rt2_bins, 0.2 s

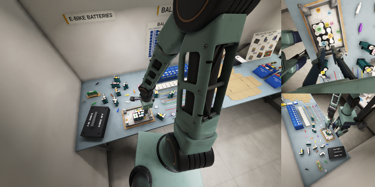R 283 142 103, 1 1 -100, 93 37 1, 24. Base. Camera -9 142 753, 56 6 -83, 10 -99 0

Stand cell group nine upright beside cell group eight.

0 138 139 145 126 127 142 137 128 128 128
